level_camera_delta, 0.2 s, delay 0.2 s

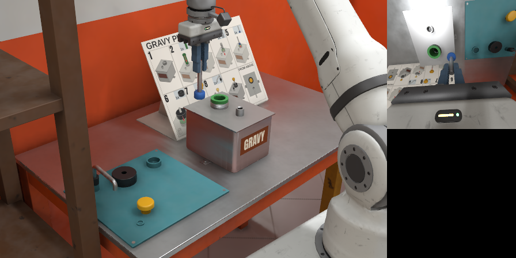R 19 463 1205, -1 100 0, -72 0 -69, 11. Base. Camera 1480, 0 47 88, 100 -1 0

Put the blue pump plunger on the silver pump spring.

R554504532500500500497
